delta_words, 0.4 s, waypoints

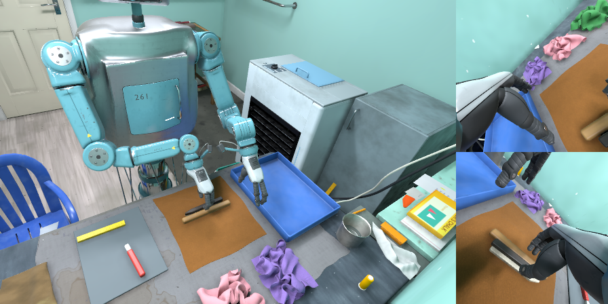R -18 756 626, 0 100 0, 51 0 -86, 35, tips 15 22 124, 21 72 125, 4 72 125. L 140 685 620, 0 100 0, -53 0 85, 96, tips 15 12 123, 21 -106 124, 4 -106 125. Base. Camera 814, 6 64 77, 100 -9 0

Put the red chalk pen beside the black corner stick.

R left 52 up 25 near 56 ccw 25 open 1t500499500i500500500m500500500 L right 0 B500500500
